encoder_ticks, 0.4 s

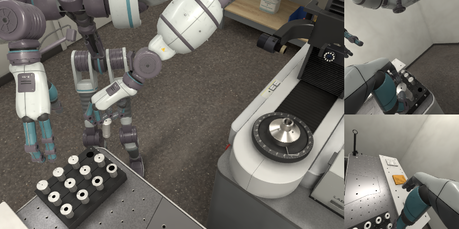R joints 125 30 -80 112 -109 96 -100, 657 27 387, 0 0 -100, 100 0 0, 119, tips 21 -14 152, 30 130 154, 6 130 155. L joints -13 128 21 142 62 -7 39, 477 106 192, 8 -19 -98, -46 86 -21, 16, tips 24 -32 135, 26 -80 137, 8 -56 78. Torso joints 495. Camera 1119 282 954, -65 4 -76, 8 100 -1
3473,2391,1139,3328,809,3139,905,119,21,-14,152,30,130,154,6,130,155,1898,3505,2288,3658,2751,1971,2493,16,24,-32,135,26,-80,137,8,-56,78,495

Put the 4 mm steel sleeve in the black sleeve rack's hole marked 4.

3476,2390,1141,3328,811,3140,906,119,21,-14,152,30,130,154,6,130,155,1684,3546,2471,3619,2627,1955,2538,1,25,-48,127,29,-65,129,8,-56,78,494
